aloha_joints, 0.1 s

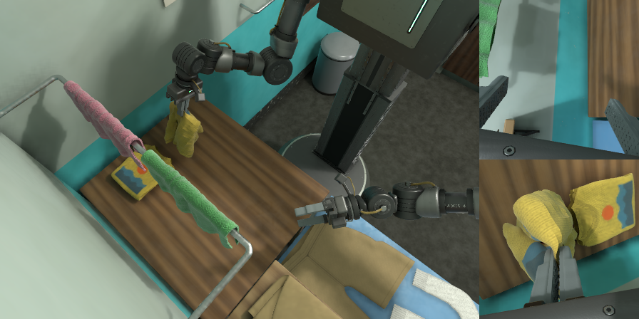R joints 20 -6 33 105 -36 -105 -89, 531 -375 998, 31 -5 -95, 95 1 31, 4. L joints 39 44 -93 100 32 -10 -39, 553 145 1004, 76 -61 -21, -17 12 -98, 110. Torso joints 930. Base. Camera 854 218 1882, -32 -33 -89, -68 73 -2
[0.679, 0.769, -1.631, 1.737, 0.553, -0.178, -0.680, 1.00, 0.350, -0.104, 0.577, 1.840, -0.627, -1.829, -1.549, 0.03, 0.930, 0.000, 0.000, 0.000]

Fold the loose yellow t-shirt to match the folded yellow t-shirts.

[0.679, 0.770, -1.631, 1.737, 0.553, -0.178, -0.680, 1.00, 0.245, -0.152, 0.585, 1.969, -0.643, -1.771, -1.549, 0.00, 0.930, 0.000, 0.000, 0.000]
